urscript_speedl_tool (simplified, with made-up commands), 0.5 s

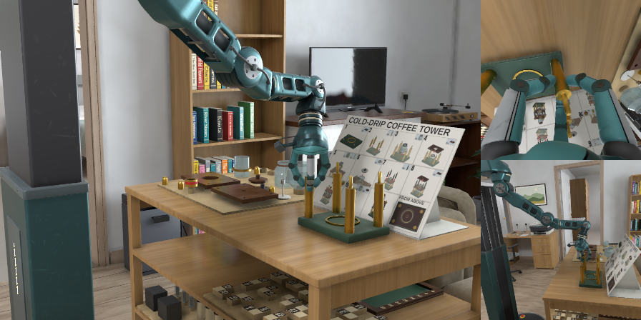R 179 335 1519, 2 98 21, 7 -21 98, 19, tips 0 -18 152, 16 9 151, -15 8 151. Base. Camera 1273, 0 18 98, 100 1 0

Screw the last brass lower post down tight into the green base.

speedl(in_tool([0.001, 0.001, 0.001, -0.01, -0.45, 2.15]), a=5)
rq_move(248)
set_thumb([0.000, 0.000, 0.000])
set_index([0.000, 0.000, 0.000])
set_middle([0.000, 0.000, 0.000])
set_base([0.000, 0.000, 0.000])
